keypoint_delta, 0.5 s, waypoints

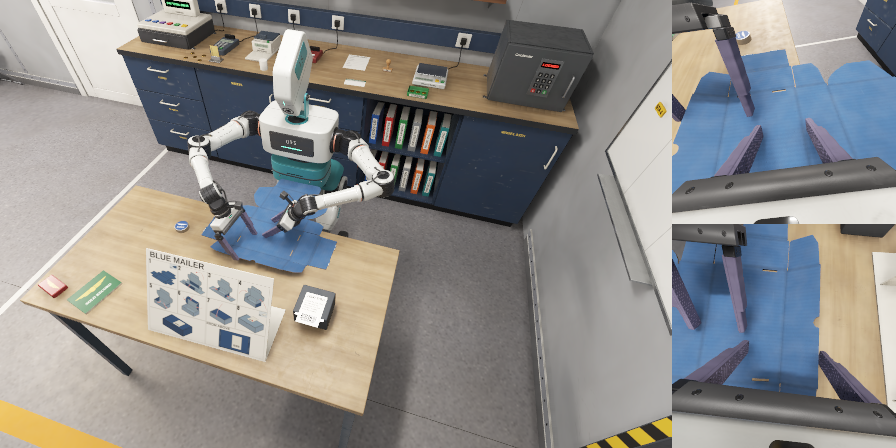R -330 1117 878, 34 93 -13, -37 0 -93, 128. L -244 1133 984, -66 73 20, 29 0 96, 80. Base. Camera 1952, 2 75 67, 100 -3 0

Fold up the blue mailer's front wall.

R504467521494494518513505511 L498512499504504499505504498 B500500500
